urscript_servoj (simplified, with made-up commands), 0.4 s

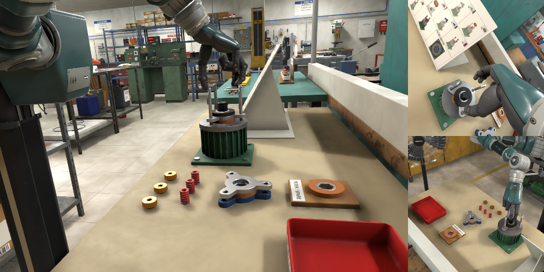R joints 110 49 -99 123 75 -65 55, 486 -51 186, -1 0 -100, 90 43 -1, 66, tips 15 6 124, 24 87 125, 6 88 125, -10 40 66, -22 39 59. Torso joints 609. Base. Camera 484 -772 264, -6 96 -28, 100 5 -7
servoj([1.9194, 0.8487, -1.7287, 2.1508, 1.3050, -1.1284, 0.9642])
rq_move(78)
set_thumb([0.015, 0.006, 0.124])
set_index([0.024, 0.087, 0.125])
set_middle([0.006, 0.088, 0.125])
set_ring([-0.010, 0.040, 0.066])
set_little([-0.022, 0.039, 0.059])
set_torso([0.609])
set_base([0.000, 0.000, 0.0000])

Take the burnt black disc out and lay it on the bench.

servoj([1.8313, 0.8475, -1.7941, 2.1768, 1.1513, -1.0679, 1.0347])
set_thumb([0.016, 0.006, 0.125])
set_index([0.024, 0.088, 0.125])
set_ring([-0.010, 0.040, 0.065])
set_little([-0.021, 0.040, 0.059])
set_base([0.000, 0.000, -0.0001])
